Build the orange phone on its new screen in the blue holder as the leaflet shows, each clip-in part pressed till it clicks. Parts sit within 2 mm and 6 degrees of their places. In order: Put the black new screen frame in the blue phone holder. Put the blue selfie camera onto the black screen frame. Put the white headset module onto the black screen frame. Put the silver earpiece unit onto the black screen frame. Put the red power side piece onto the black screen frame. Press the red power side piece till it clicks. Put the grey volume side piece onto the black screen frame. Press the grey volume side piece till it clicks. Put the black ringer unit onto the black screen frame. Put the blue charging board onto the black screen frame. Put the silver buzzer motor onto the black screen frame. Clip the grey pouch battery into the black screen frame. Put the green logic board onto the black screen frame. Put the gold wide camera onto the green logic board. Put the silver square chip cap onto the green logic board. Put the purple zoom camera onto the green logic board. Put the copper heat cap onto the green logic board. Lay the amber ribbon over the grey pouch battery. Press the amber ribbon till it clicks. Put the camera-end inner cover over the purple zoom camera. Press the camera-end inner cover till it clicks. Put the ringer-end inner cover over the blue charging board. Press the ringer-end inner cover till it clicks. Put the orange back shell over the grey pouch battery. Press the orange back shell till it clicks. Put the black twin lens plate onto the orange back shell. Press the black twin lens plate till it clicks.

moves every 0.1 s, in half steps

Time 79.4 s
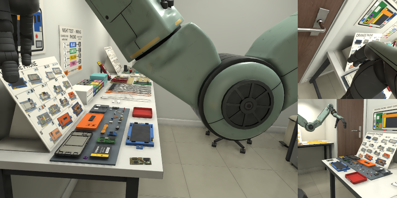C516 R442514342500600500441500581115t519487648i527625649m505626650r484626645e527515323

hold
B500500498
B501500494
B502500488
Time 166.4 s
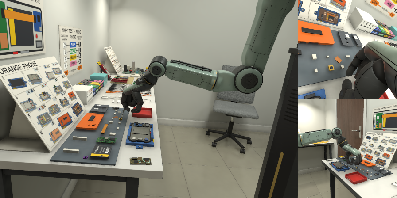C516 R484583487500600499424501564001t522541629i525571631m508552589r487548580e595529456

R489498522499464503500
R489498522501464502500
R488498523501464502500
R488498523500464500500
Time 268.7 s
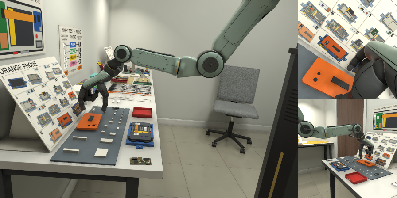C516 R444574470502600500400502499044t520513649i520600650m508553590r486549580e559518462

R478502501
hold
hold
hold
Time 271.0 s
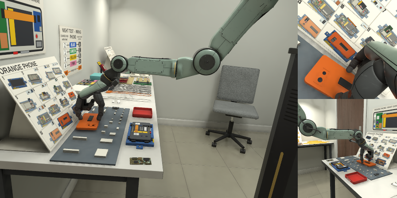C516 R441584468500600500400500492037t519517649i520593650m508552588r486549578e555516462

Rm500500496r500500496
Rm500500496r500500497
Rm500500496r500500497
Ri501486498m500500496r500501497
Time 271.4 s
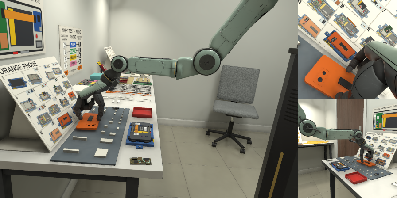C516 R441584468500600500400500492037t520517649i520593650m508552583r487549574e556516462

hold
R502502499m500500496r500501497
R502496499
R503488501m500501497r500501497
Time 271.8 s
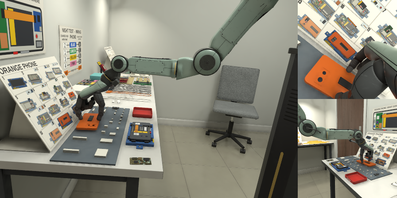C516 R442584468500600500400500492037t520517649i520593650m508552578r486550570e556516462

R512480498
R526476493
R550476483m500501499r500501499
R574478477500502500500
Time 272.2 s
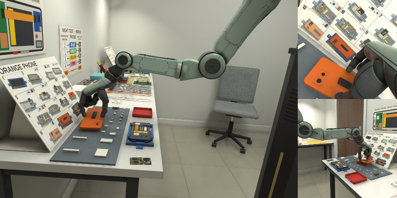C516 R448579466500600500400500492037t520518649i520593650m508553577r486551568e563520460

R588484473
R593490473499502498500
R595496472499504498500
R593498473
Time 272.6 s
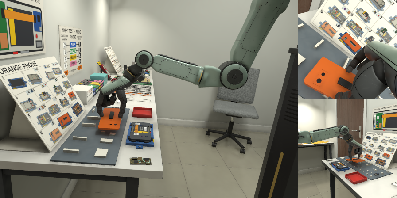C516 R468577460499600500400499495037t520518649i520593650m508554576r486552568e584527457

R595500472501502497500
R594502471501504497500
R588508473
R577510478499502498500
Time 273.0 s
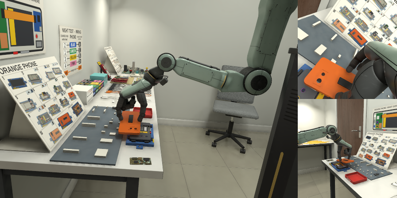C516 R488577454499600501400499497037t520518649i520593650m508554576r486552568e604530454

R555512483499504498500
R534512490
R513508495
R503504498499500498500
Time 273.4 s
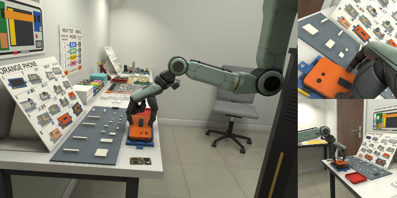C516 R497579452500600500400500499037t520518649i520593650m508554576r486552568e613529454

hold
hold
R501512506485500502500
R501522511472500504500
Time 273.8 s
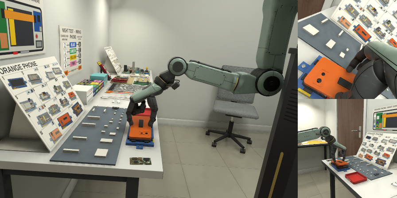C516 R497580452500600496400500499037t520518649i520593650m508554576r486552568e613529454

R502518508480500502500
R501510502494500501500
R499508498
R500510500
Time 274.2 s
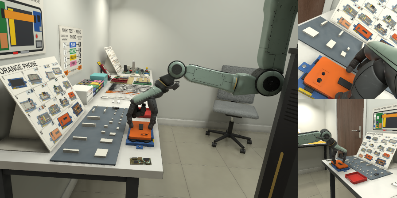C516 R497583452499599487400499499037t520517649i520593650m508554576r486552568e613529453

R500508500
hold
hold
R500500500
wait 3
Rt500513499i501488499
Rt500508499i501493499m500499504r500498504
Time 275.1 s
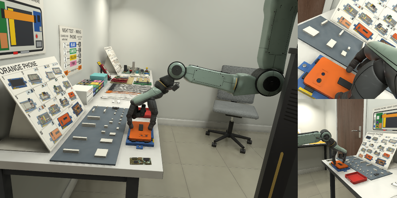C516 R497584452499599487400498499037t520517649i520593650m508554576r486552568e613529453

Rt499500500i500501500m500498509r500497508
Rt500497500i500505500m500499508r500499508
Rt499496500i499506500m500500508r500499507
Rt499496500m500500506r500499505
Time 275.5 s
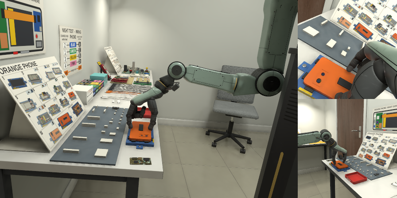C516 R497584452499599487400498499040t520516649i520597650m508552585r486549577e613529453

Rt499496500i500501500r500499503
hold
R500498500
R500490500
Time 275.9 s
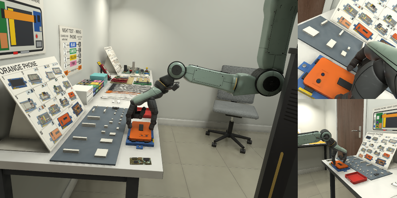C516 R497583452499599487400499499044t519513649i519598650m508552590r487548580e613529453

R507484501502500499500
R528488500508500493500t500501500
R543492499515500489500
R546492500518500488500
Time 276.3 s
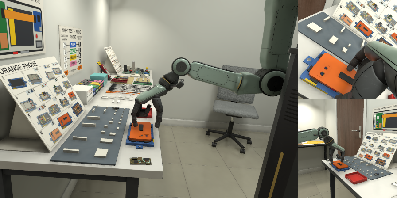C516 R504581452504600495400504499043t519513649i519598650m508552590r487548580e617529453

R539496501515500489500
R520504503
R505510502503498498500
R500512500
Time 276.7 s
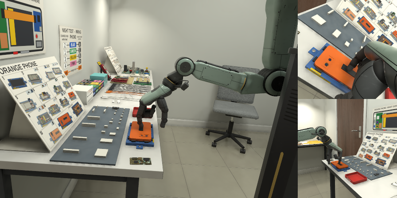C516 R508581453507600500400507499043t519513649i519598650m508552590r487548580e620529453

R500512500
R502518499
R504522500i500502500
R504528500
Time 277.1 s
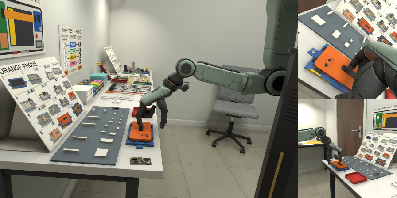C516 R508582453505600500400505499042t519513649i519596649m508552590r487548580e620529453

R504532500
Ri500504501
R507528501i500505501
Ri500506501
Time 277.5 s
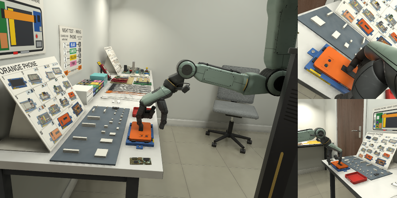C516 R507582453503600500400503499041t519513649i519595649m508552590r487548580e621529453

Ri501507501
R507520501
R504504500i501508501
R500488500i501507501
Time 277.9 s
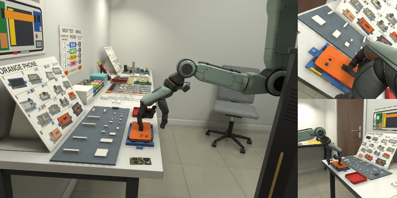C516 R508582453505600500400505499044t519513649i520600650m508552590r487548580e621529453

R497478499
R496474505499502498500i499498500
R491478517499508503500i499495500
R486482524499512507500
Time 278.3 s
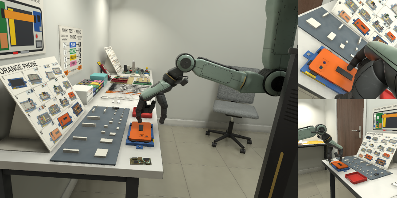C516 R507577455504600500400504503044t519513649i519600650m508552590r487548580e619529453

R483488528500512509500
R486492524502512508500
R493496513
R499498503
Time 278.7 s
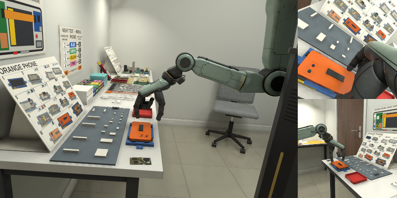C516 R504575459500600500400500510043t519513649i519599650m508552590r487548580e619529453

hold
hold
hold
Rt500496501i500506501
Rt500487501i500515500
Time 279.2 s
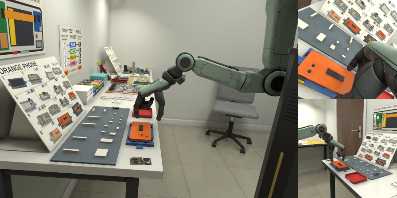C516 R504575459500600500400500509048t519511649i519603651m508552590r487548580e619529453

Rt500479500i500520499
Rt501479498i501519497
hold
hold
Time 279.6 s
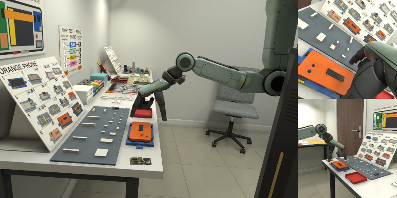C516 R504575459500600500400500509081t520488648i520624648m508552590r487548580e620529453

Ri500502500
hold
hold
R492502511t499504501i499494502
R483502523t499508501i499490502
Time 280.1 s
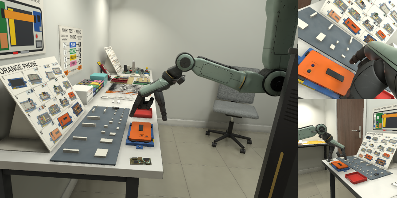C516 R503575460500600500400500509081t520488648i520624649m508552590r487548580e619529453

R475502537t500511501i500488501
R470500544t500511500i500489500
R469500547t500511500i500490500
R467500548t500511500i500490500
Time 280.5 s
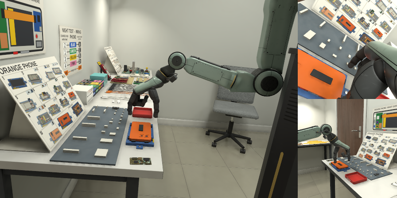C516 R497575469500600500400500509059t520502649i519608650m508552590r487548580e611530453

R468502550500500500500t500509498i500490494
R467500548t500510492i500490488
R467500548t501511484i502491484
R469500547t502510482i502491486
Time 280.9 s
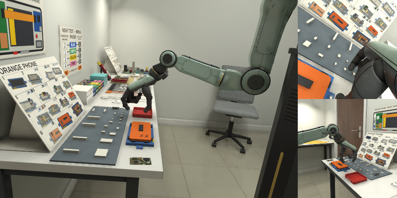C516 R490576480500600500400500509037t520517641i520594638m508552590r487548580e601530456

R469500547t502508488i502496492
R467498548t501507495i501496497
R467500548t500502498i500500499
R469500547t500505498i500495498m500500498r500500499
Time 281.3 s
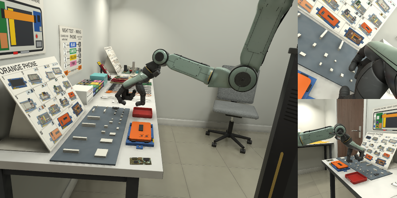C516 R483576491500600500400500509025t522526629i522588630m508552590r487548580e592528460

R469500547t500497500i500499500m499500500r500500501
R468500550t500500501i500498501r500500501
R468502550t501504500i501496500m500501500r500500499
R469502547t501513497i502489496m500500497r500500496
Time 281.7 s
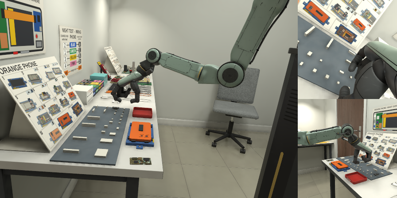C516 R476576502500600500400500509023t522527629i523585630m508552589r487548580e583526466

R469504547t501500500i500501500m500500501r500500499
R469504547t500496501m500500501r500500501
R469504547
R469506547r500500501
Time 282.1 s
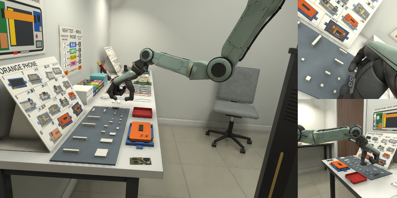C516 R469577512501600500400501509022t523528629i523585630m508552589r487548579e574523472

R468510545
R470516544
R477522536
R484526525
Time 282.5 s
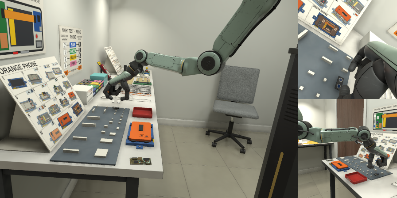C516 R462581522501600500400501509023t522527629i523586630m508553589r487548579e566518479

R493518513
hold
hold
Rt500502500i500499500
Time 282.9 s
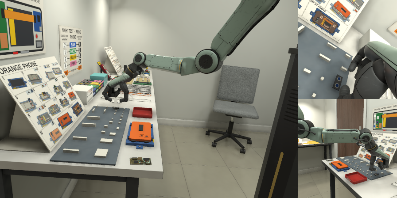C516 R461583523500600500400500509023t522527629i523586630m508553589r487548579e564517480

Ri500498500
Rt500507498i501494498m500500497r500500498
Rt500500499i500499500m500500501r500500501
Rt500504499i500496499m500500499r500500499
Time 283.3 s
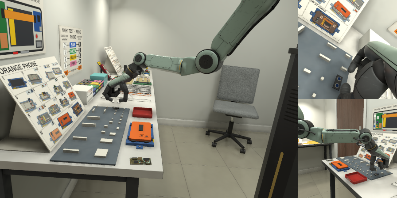C516 R461583523500600500400500509018t522531628i523582630m508552589r487548579e564517480

Rt500497501i500502501m500500502r500500501
Rt500498501i500502501
hold
hold
R500516496
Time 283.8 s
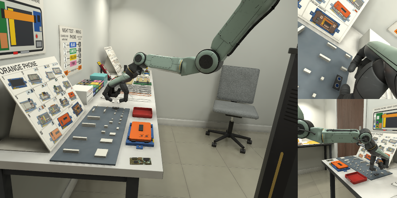C516 R461583523500600500400500509020t522529629i523584630m508553590r487548579e564517480

R500534491
R501534493
R501524497
R500516500
